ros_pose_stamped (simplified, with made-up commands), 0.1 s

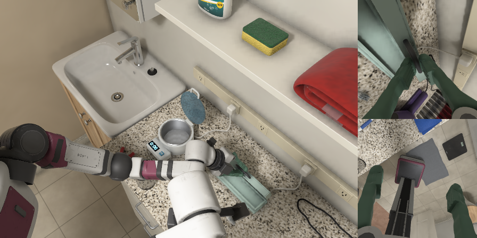R 526 15 426, 0 0 -100, 0 -100 0, 100. L 655 348 109, 70 13 -70, 54 54 64, 7. Camera 548 -176 1086, -10 59 -80, 99 10 -5
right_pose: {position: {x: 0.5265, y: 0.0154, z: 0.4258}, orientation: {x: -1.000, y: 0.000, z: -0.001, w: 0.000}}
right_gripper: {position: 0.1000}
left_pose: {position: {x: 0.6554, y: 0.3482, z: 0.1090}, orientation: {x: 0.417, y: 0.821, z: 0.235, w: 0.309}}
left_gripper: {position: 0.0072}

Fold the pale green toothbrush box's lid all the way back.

right_pose: {position: {x: 0.5272, y: 0.0158, z: 0.4253}, orientation: {x: -1.000, y: 0.000, z: 0.000, w: 0.000}}
left_pose: {position: {x: 0.6640, y: 0.3574, z: 0.1097}, orientation: {x: 0.412, y: 0.845, z: 0.176, w: 0.291}}
left_gripper: {position: 0.0066}
